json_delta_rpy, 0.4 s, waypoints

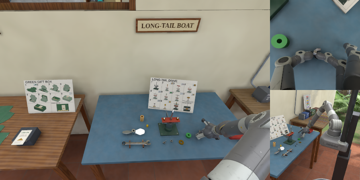R 602 -391 10, 47 13 -87, 49 -86 14, 7, tips 0 -18 158, 30 99 174, 0 12 159, -30 108 169. Base. Camera 26 154 927, 78 -2 -63, -3 -100 0

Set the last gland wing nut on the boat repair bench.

{"arm": {"position": {"x": -0.6, "y": -0.2, "z": 8.7}, "rotation": {"roll": 0.4, "pitch": 0.1, "yaw": 0.1}, "grip": 0.27, "thumb": {"thumb_x": 0.0, "thumb_y": -16.0, "thumb_z": 0.0}, "index": {"index_x": 0.0, "index_y": 17.0, "index_z": -10.1}, "middle": {"middle_x": 0.0, "middle_y": 19.1, "middle_z": 0.1}, "ring": {"ring_x": 0.0, "ring_y": 12.1, "ring_z": -8.4}}, "base": {"forward": 0.1, "left": 0.0, "turn_left": 0.0}}
